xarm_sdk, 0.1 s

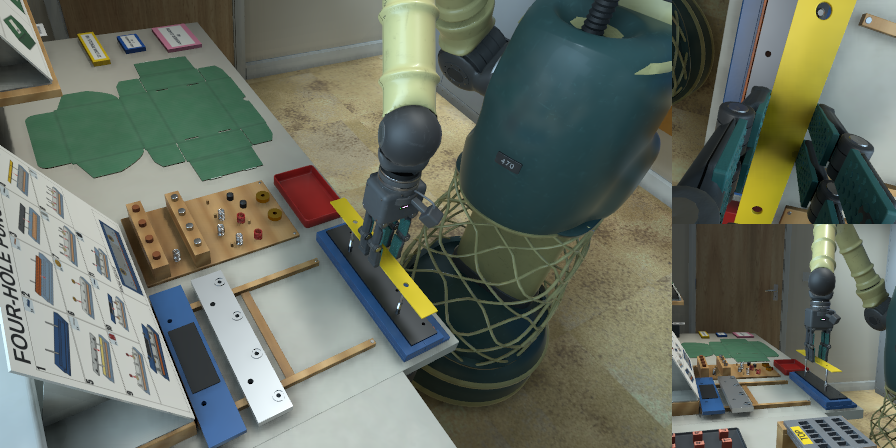R 612 -13 124, 0 0 -100, 97 -26 0, 31. Base. Camera 1132 301 756, -55 -45 -70, -70 70 11
arm.set_servo_cartesian([611.6, -12.9, 124.4, 180.0, 0.1, 75.0])
arm.set_gripper_position(237)
base.move(0.0, 0.0, 0.0)

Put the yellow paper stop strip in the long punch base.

arm.set_servo_cartesian([611.2, -12.3, 119.2, 179.9, 0.1, 75.0])
arm.set_gripper_position(159)
base.move(-0.1, 0.0, 0.0)
